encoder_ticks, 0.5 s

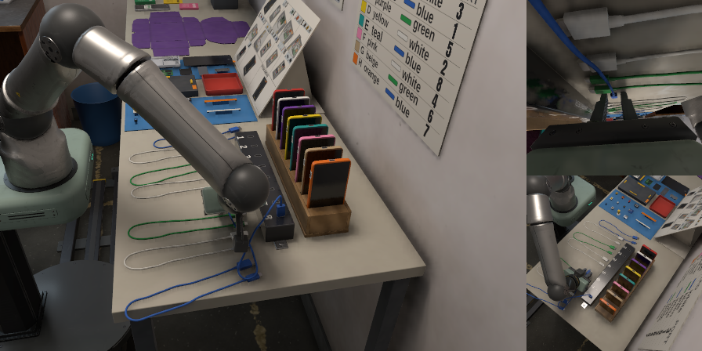R joints 55 44 13 83 21 87 -143, 448 -276 16, -3 71 -71, -100 -4 0, 23. Torso joints 361. Base. Camera 338 -1004 621, 20 79 -59, 97 -22 4
2672,2552,2199,2996,2286,3040,426,23,361,0,0,2048

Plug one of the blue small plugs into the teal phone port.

2675,2538,2201,2995,2287,3055,431,0,361,0,0,2048
